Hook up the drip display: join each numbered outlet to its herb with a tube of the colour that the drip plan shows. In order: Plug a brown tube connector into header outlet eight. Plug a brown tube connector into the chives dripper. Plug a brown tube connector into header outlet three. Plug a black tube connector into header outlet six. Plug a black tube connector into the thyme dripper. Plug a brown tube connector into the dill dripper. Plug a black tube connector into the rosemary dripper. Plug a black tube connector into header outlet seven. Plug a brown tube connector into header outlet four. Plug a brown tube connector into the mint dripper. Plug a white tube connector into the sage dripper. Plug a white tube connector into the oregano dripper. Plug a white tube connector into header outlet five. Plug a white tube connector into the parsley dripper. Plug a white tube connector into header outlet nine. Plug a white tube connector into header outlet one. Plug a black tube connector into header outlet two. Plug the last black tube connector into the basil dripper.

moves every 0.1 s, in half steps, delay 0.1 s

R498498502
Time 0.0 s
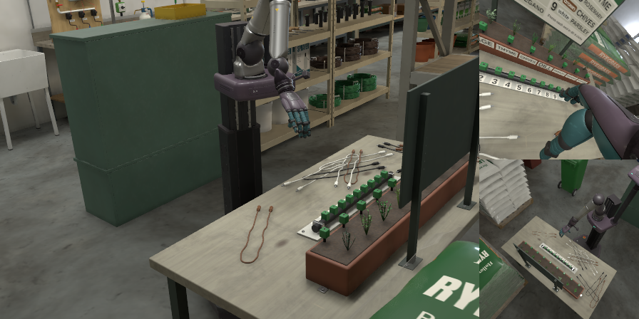C522 R548648675500600500542500409096t515488623i521606624m504606625r487607622l472604602e540518739

R498502502
R498514502e500516500
R498530500e500532500
R498548500e502550498
R498562502e509560493
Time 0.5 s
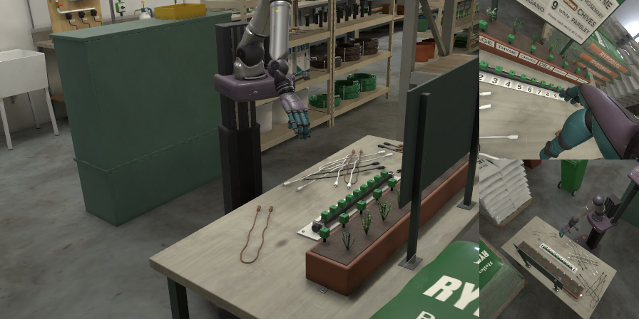C522 R548650675500600500542500409096t515488623i521606624m504606625r487607622l472604602e541520738

R498564502e511564493
R498562502e506560495
R498556502e502556500
R498554502e500556500
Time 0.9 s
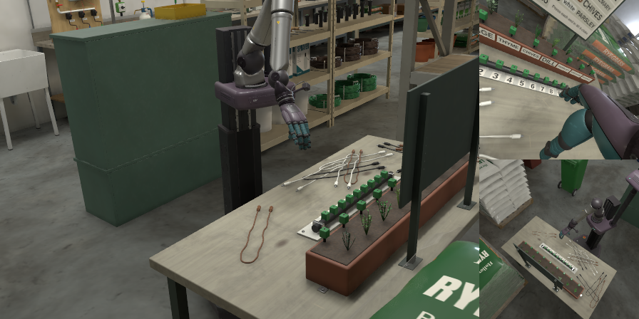C522 R548660674500600500542500409096t515488623i521606624m504606625r487607622l472604602e542530737

R498554502e500556500
R498554502e500556500
R498554502e500556500
R498554502e500556500
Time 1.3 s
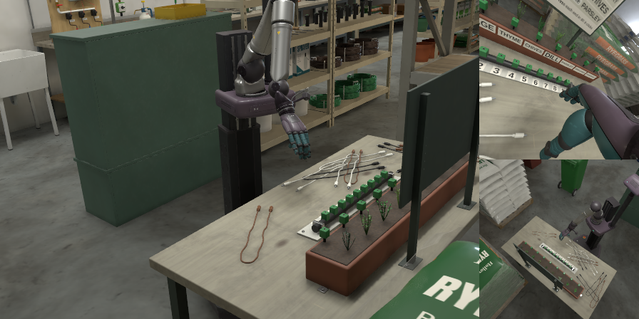C522 R548669675500600500542500409096t515488623i521606624m504606625r487607622l472604602e542539737

R498548502e496552504
R498538500e485544509
R498522500e487528509
Re492514505
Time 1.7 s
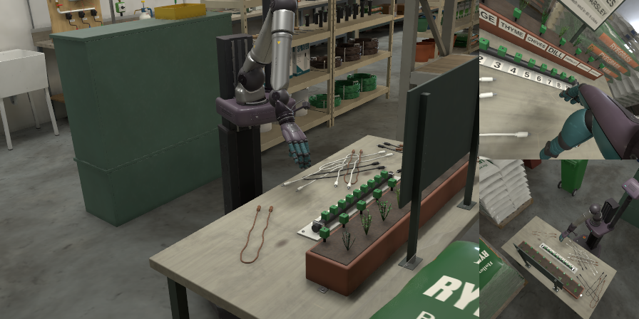C522 R548677675500600500542500409096t515488623i521606624m504606625r487607622l472604602e542547738

hold
hold
hold
Ri499500500m500495500r500499500
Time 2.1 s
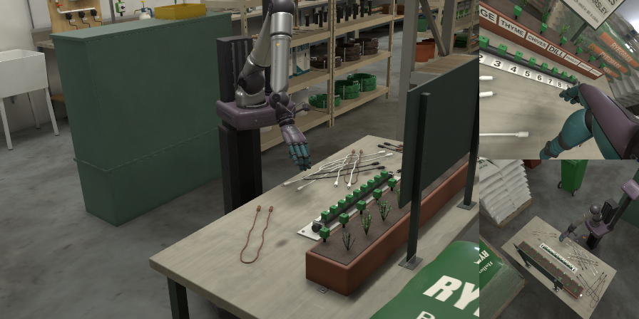C522 R548678675500600500542500409096t515488623i521606624m504606625r487607622l472604602e540549739

Ri497500500m500471496r500482501l500495503
Ri495500500m501446477r501452490l503467506
Ri495500500m502447460r502437461l507440489
R498500502m502468455r502456449l507442460
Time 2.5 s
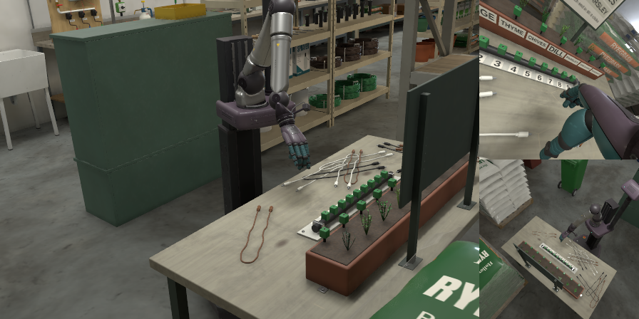C522 R548678675500600500542500409087t515488623i518605624m504576620r488585622l473595607e540549739

Rr501482461l502470454
Rm500499489r501498480l500494469
Rm500500496l501501489
Rr500500495l501500496
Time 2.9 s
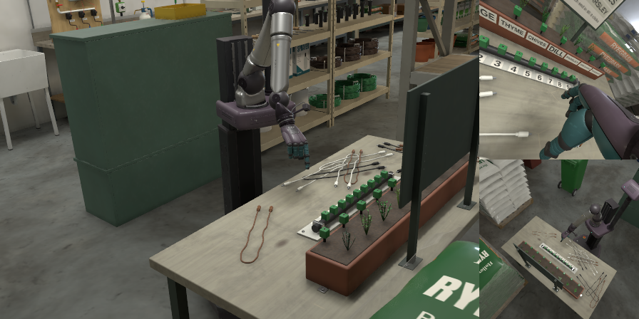C522 R548678675500600500542500409072t515488623i515605624m506544576r490540571l478539564e541549739

Rr500500498
hold
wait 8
R475498484500496498500t500502501i500496501
R453500466502488494500t500512502i500483499
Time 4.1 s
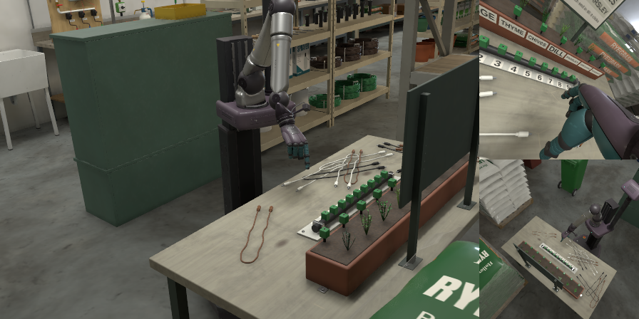C522 R548679675500600500542500409072t515488623i515605624m506544574r490540566l479539560e541549739

R432500446505478488500t500512501i500483497
R425502442509466485500t500513501i500486492
R421502441511460483500i501487484e437534412
R420504443513456483500i501489487
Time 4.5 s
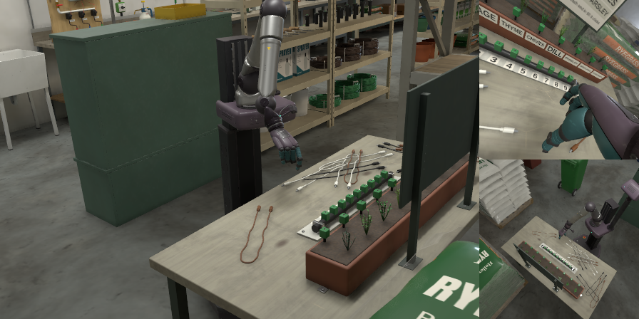C522 R539679666505600503554500416047t515502627i515585619m506544574r490540566l479539560e532550729

R420508445515454483500t500500497i501490491
R420510445517454483500t500504493i501491498
R420510445517454485500t500510486i501488500
R422510445517456485500t500512483i501490500
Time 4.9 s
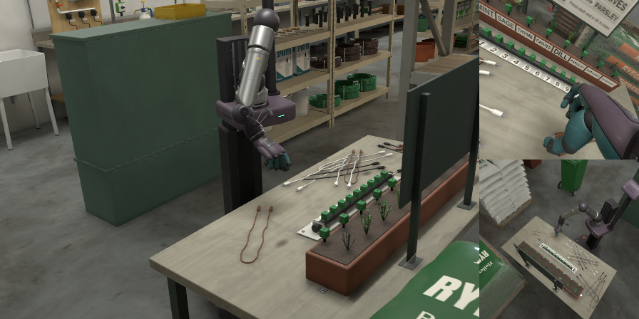C522 R527680657513598514574500432036t516507621i517571608m506544574r490540566l479539560e524559715

R422510445519456488500t501510488i501495500
R426514446519456488500t501509494i500497500
R430526448521454490500t501511498
R436542453521456492500t501511499i500499500
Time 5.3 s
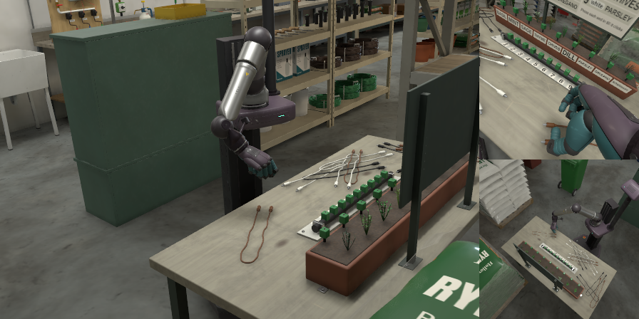C522 R513682647514595529590500456016t517522607i518563608m506544574r490540566l479539560e513576698

R447562461519460494500t501507500
R456578468514468495500t500501499i501495498m500500499r500500499l500500499
R470582477510478497500t501500500i500499500m500500501l500501500
R477574484t500502500m500500501
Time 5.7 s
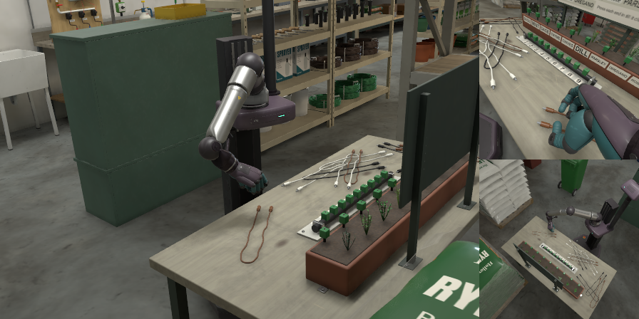C522 R506692642511591540596500473009t517528606i518561607m506544573r490540566l479539559e507592689

R487550493t500501500i500501500m500500501
R494526498t500505498i501495497m500500498r500501498l501500499
R498508500t500502500i500501500m500499500r500500501l500499500
Rm500500501r500500501
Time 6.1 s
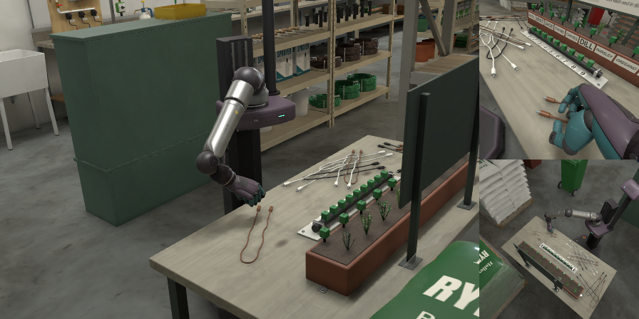C522 R503700640510590542597500476005t517531605i519559606m506544573r490540565l479540559e504604686

Rm500500501
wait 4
R502496504
hold
hold
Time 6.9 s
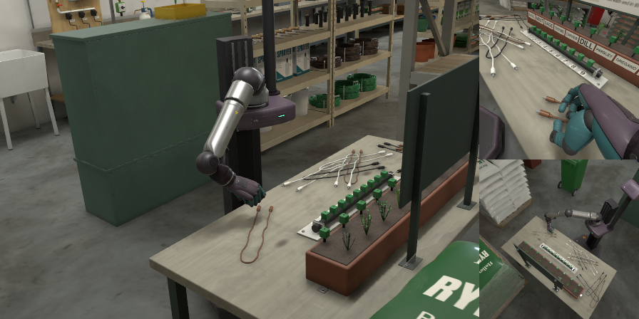C522 R503700640510590541597500476006t517532606i518562608m506543574r490540566l478539560e504604686

R500498502
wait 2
R511516515500498500500
R520530528498496498500
R529542537498494498500
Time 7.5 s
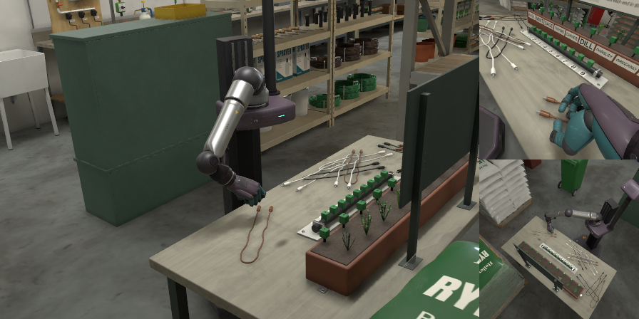C522 R504700641510591541597500476006t517532606i518562608m506543574r490540566l478539560e504604686

R527542534500492500500
R522538528500494500500
R516536521
R509530513
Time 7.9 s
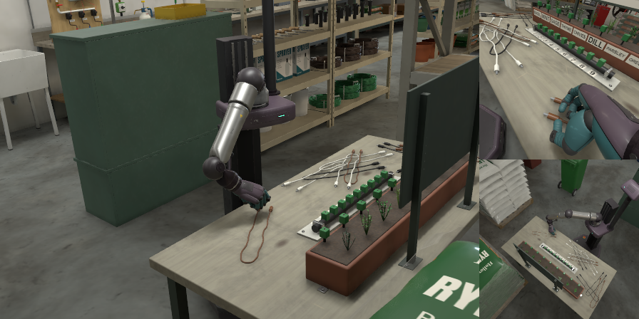C522 R508707646509591542598500480006t517532606i518562608m506543574r490540566l478539560e507605685

R503528506
R502522502
R500518502
R500510502
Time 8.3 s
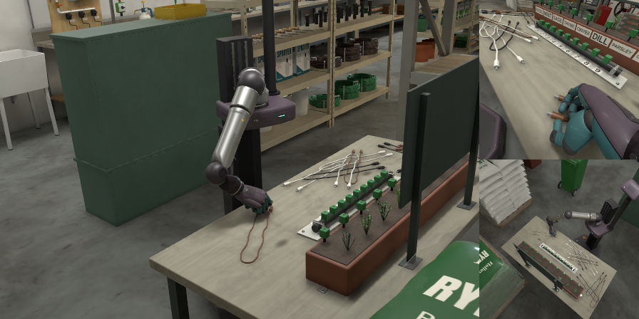C522 R509712647509590542598500480006t517532606i518562608m506543574r490540566l478539560e508608685

R500506502
hold
hold
Rt500499500
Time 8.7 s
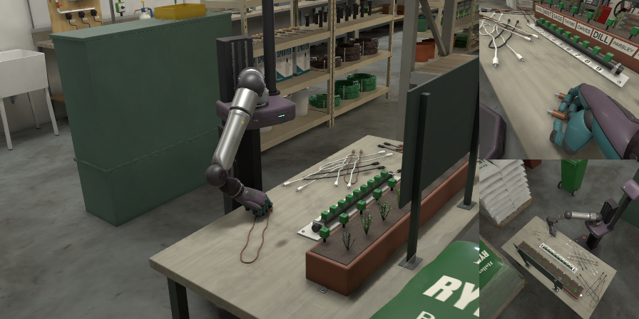C522 R509714647509591542598499480006t518532606i518562608m506543574r490540566l478539560e507609685

hold
hold
R500500502
hold
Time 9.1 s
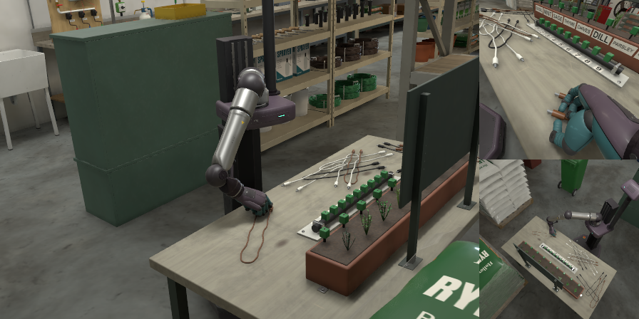C522 R509714647509591542598500480006t518531606i518562608m506543574r490540566l478539560e507609685

hold
Rt500500501
hold
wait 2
R500496502t499499501
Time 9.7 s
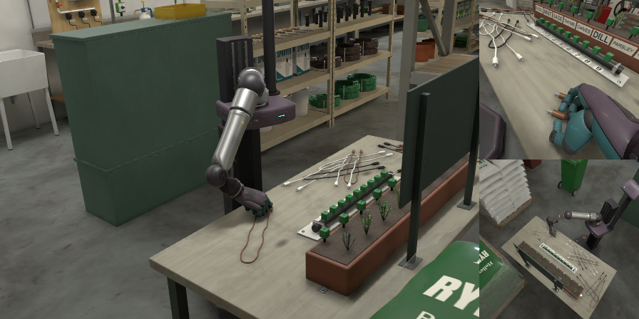C522 R509714647509591541598500480006t518532606i518562608m506543574r490540566l478539560e507609685

hold
hold
hold
Rt500505500i500495500
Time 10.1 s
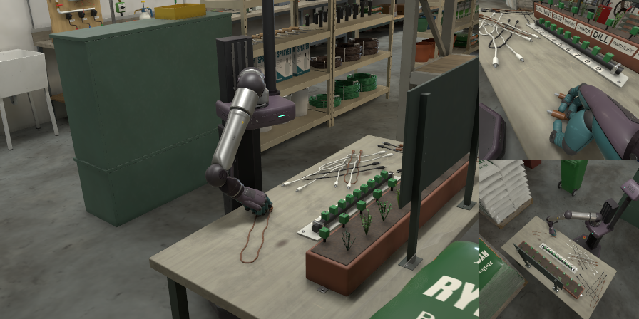C522 R509713647509591542598500480006t517531607i518562608m506543574r490540566l478539560e507609685

hold
Rt500505499i500495500
Rt500498499i500499499
Rt501505496i501493496m500500499r500500498l501501499
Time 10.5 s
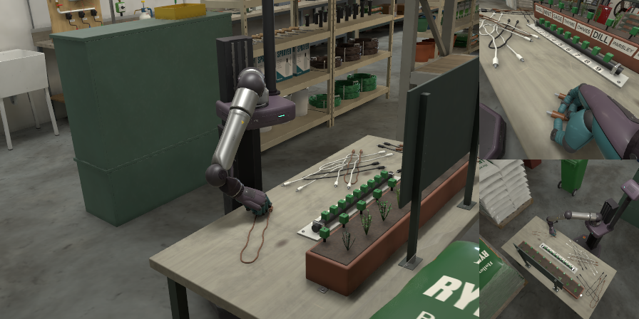C522 R509713647509591542598500480001t517535607i518559608m506543574r490540566l478539560e507609685

Rt502512493i503487492m500500497r500500497l501501497
Rt502517490i503484490
Rm500500497r500500497l501500497
Rt502517490i501484490m500500497r500500497l501500498
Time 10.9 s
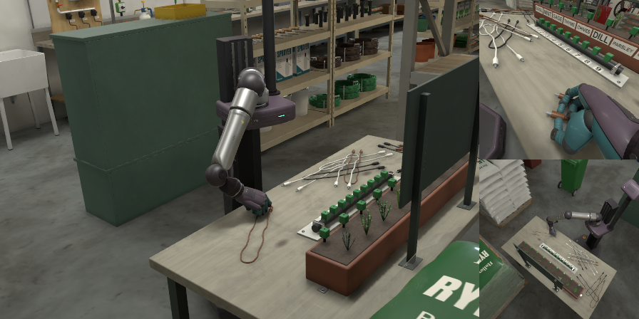C522 R509713647509591542598500480000t517535606i521557607m506543572r490540564l479540557e507609685

Rt502515491i501485491m500500497l500500498
Rt502510494i501489494m500500497r500500497l500500498
Rt501506497i501492496m500500497l500500498
Rm500500497r500501497l500501498
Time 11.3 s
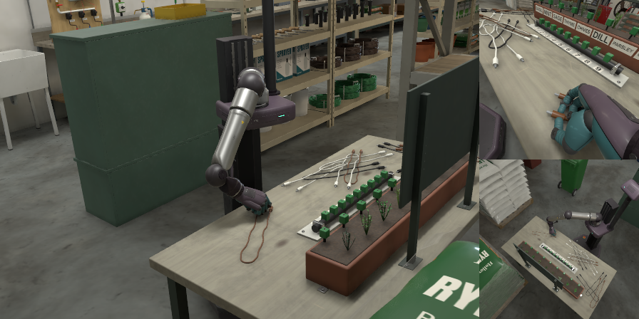C522 R509713647509591542598500480000t517536606i519557607m506543568r490540560l479540555e507609685

R500490502t501507497m500500497l500501498e494492501
R500476502m500500497r500501498l500501498
R502454502
R504432502498498502500t502509496i502492496m500501499r500501499l500501499
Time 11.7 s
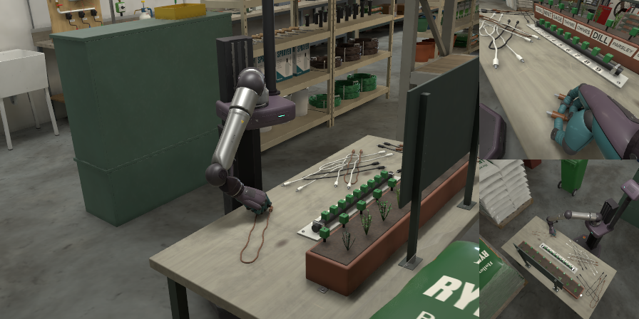C522 R509711647509591542598499480000t517535606i518557607m506543564r490541557l478541552e507606685

R514416501490494503500i502491496m500502499
R524408500476488504500t502510495i502490495r499501499
R534410499463484505500t501510495r499501499
R536418499457480505500t501511494i501489493
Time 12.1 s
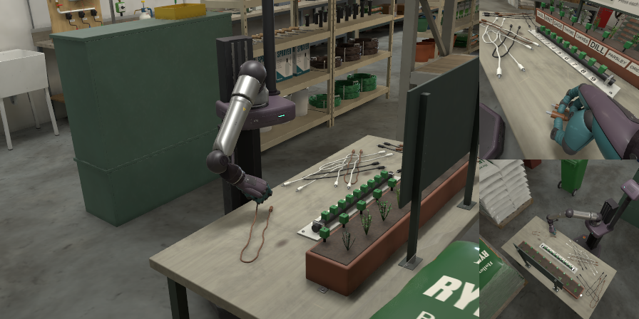C522 R510700647507593537599500483001t518535606i519557608m506545563r490542557l478542551e510597688

R540428499455480504500t501512494i501488493r500501499
R542436497456478502500t502513494
R547444496454478502500
R552452496454478500500t502514493i498487492e516428549
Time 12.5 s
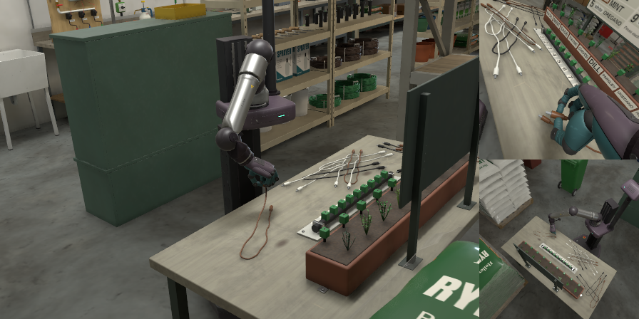C522 R517688645501599514600500494001t517535606i523556608m506545562r490543556l478542551e517580696

R559462495454480498500
R563470495454480496500
R567478495454480496500
R569486494452480494500
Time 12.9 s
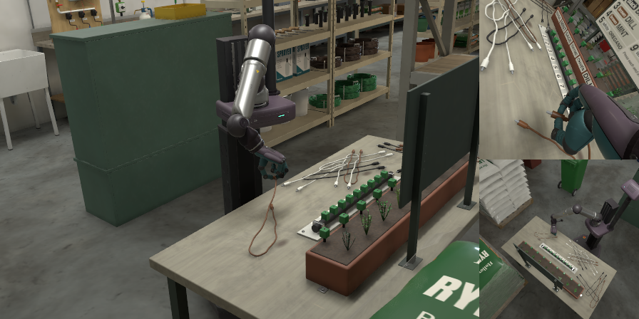C522 R526682643501599488600499506001t517536606i518557608m506545562r490543556l478542551e519570703

R569490494452480494500
R569492494454478492500
R569492494455478490500
R569494496455478488500
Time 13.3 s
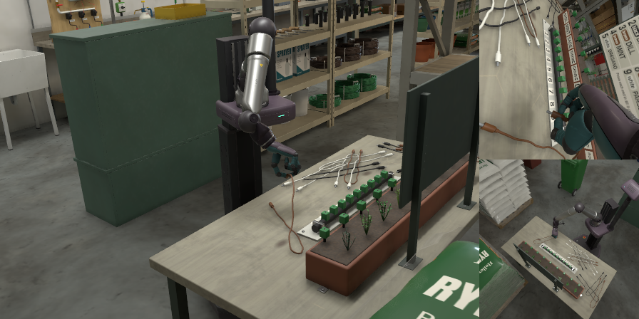C522 R537680641507593463598499518001t517536606i518557608m506545562r490543556l478542551e520565708

R567494493455480488500
R567494493455480486500
R567496493455480484500
R567498491455480482500
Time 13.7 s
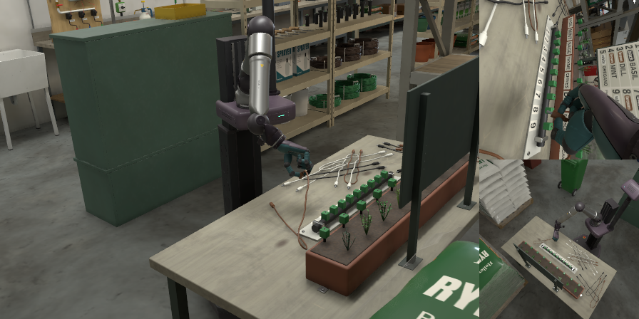C522 R549678638518580443596499529001t517536606i518557608m506545562r490543556l478542551e519564708

R563504485455480482500
R558510477455480480500
R553520464457480480500
R548532452459480481500
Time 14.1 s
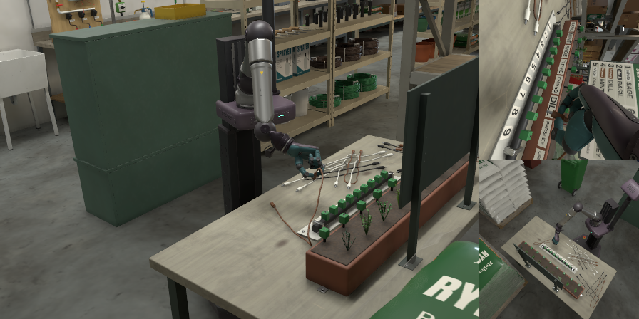C522 R560678635532561428592499540001t518536606i518557608m506545562r490543556l478542551e517568704

R541538445467484483500
R535540445479488488500
R528534452489494493500t503514492i503487491
R523530460
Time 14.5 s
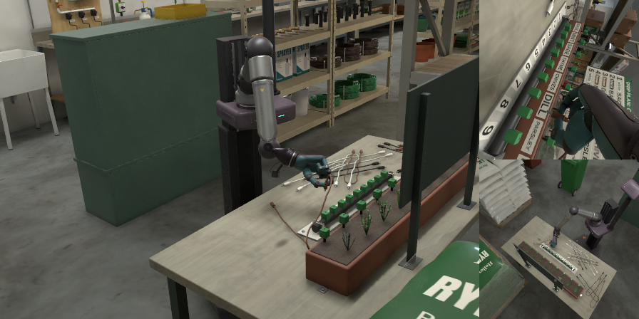C522 R569684625545543422587499549001t518536606i518557608m506545562r490543556l478542551e517584693

R521524470i503486491
R516520475
R511512483
R505508490
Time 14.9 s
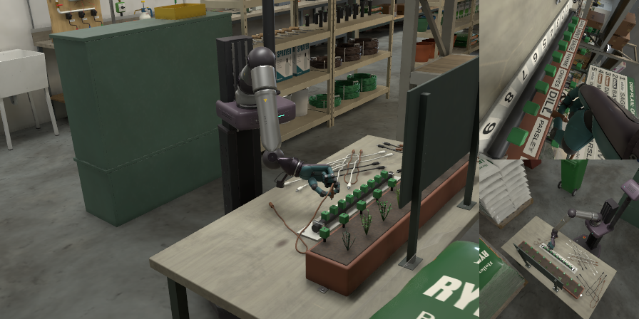C522 R572688620546541421587499550000t519536606i519557608m506545562r490543556l478542551e518589691

hold
hold
hold
R500502500490500497500
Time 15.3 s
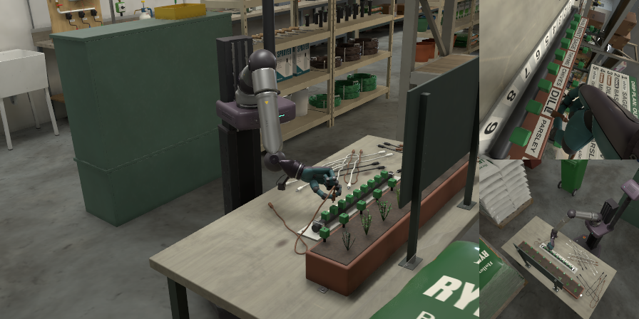C522 R572689619546541421587499550000t519536606i519557608m506545562r490543556l478542551e518590691

R500506500481500492500
R498508500473500490500
R498510502473500490500
R498508502481500492500
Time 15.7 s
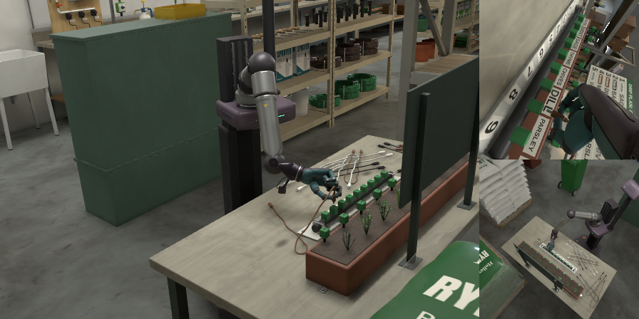C522 R573690619547534418587501550000t519536606i519557608m506545562r490543556l478542551e517593689

R500508502488498495500t501514493i503485490
R500508500
R500510502
R500510502
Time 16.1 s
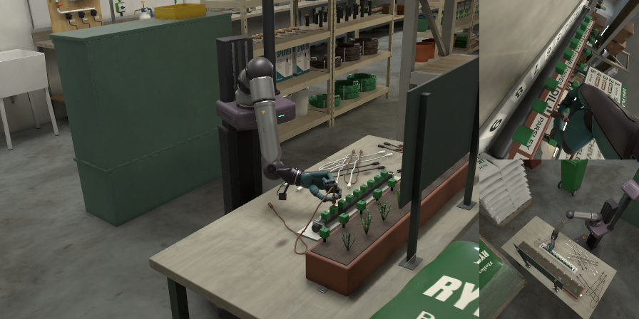C522 R573691618548525416586502550000t519536606i519557608m506545562r490543556l478542551e516597688

R498508502
R498508502
Rt501516492i503484489
Rt502517491i504483488
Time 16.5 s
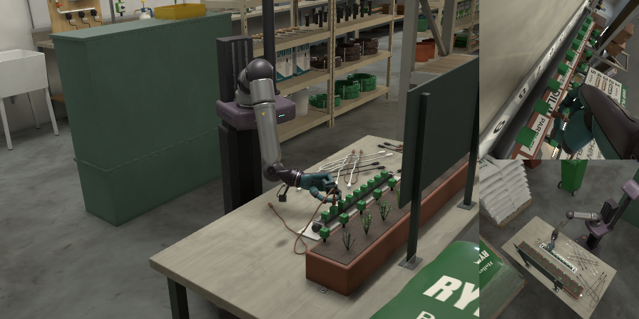C522 R573692618549524416586502551000t518536606i519557608m506545562r490543556l478542551e516598688

hold
hold
R498508500
R498514500
